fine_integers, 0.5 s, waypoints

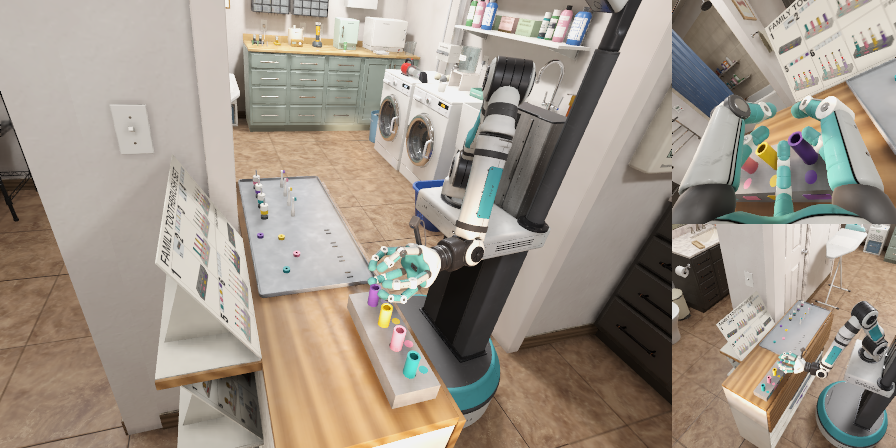R 539 321 113, 99 12 -3, -2 -6 -100, 46, tips 0 -28 146, 27 -9 146, 19 26 147, -19 26 146, -26 -9 147. Base. Camera 902 851 632, -35 -77 -53, -93 37 9
53890,32057,11304,-13262,11053,-11458,4612,0,-2836,14643,2658,-885,14613,1920,2577,14664,-1949,2623,14645,-2639,-860,14664,0,0,0

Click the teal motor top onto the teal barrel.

53315,31988,13907,-13251,11045,-11464,4504,0,-2858,14645,2695,-909,14613,1827,2561,14676,-1788,2483,14645,-2778,-926,14645,-21,-18,-1
